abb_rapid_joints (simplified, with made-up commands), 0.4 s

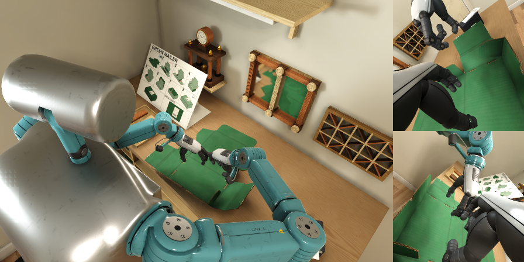R joints 67 42 -84 100 89 -43 -29, 435 -80 150, 2 9 -100, 21 97 9, 29, tips 16 16 107, 16 77 108, 6 43 74. L joints 25 18 -35 100 44 -69 -23, 439 50 95, 4 -6 -100, -49 87 -7, 65, tips 15 -7 125, 21 -87 125, 4 -87 126. Torso joints 443. Base. Camera -79 -398 1000, 53 44 -73, 64 -77 0
T_ROB_R: MoveAbsJ [67.5,41.9,-84.4,99.7,88.9,-43.4,-28.9], v10, fine, tool0;
T_ROB_R: g_MoveTo 28.9;
T_ROB_R: Set_thumb [16.1,16.3,106.8];
T_ROB_R: Set_index [15.9,77.4,107.9];
T_ROB_R: Set_middle [6.5,43.2,74.5];
T_ROB_L: MoveAbsJ [25.1,18.2,-35.2,99.9,43.6,-68.7,-22.9], v10, fine, tool0;
T_ROB_L: g_MoveTo 64.5;
T_ROB_L: Set_thumb [15.0,-7.4,124.8];
T_ROB_L: Set_index [21.5,-87.2,125.5];
T_ROB_L: Set_middle [4.3,-86.6,125.7];
Set_torso [443.3];
Set_base [0.0,0.0,0.0];

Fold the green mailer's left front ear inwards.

T_ROB_R: MoveAbsJ [67.4,41.9,-84.3,99.5,89.1,-43.5,-29.2], v10, fine, tool0;
T_ROB_R: g_MoveTo 28.6;
T_ROB_R: Set_thumb [16.0,16.7,106.7];
T_ROB_R: Set_index [15.7,77.1,107.2];
T_ROB_R: Set_middle [6.5,43.1,74.5];
T_ROB_L: MoveAbsJ [12.0,28.9,-25.5,119.2,43.7,-68.5,-14.8], v300, fine, tool0;
T_ROB_L: g_MoveTo 62.6;
T_ROB_L: Set_thumb [15.3,-8.0,124.2];
T_ROB_L: Set_index [21.5,-86.1,126.0];
T_ROB_L: Set_middle [4.2,-86.0,125.7];
Set_base [0.1,0.0,0.0];
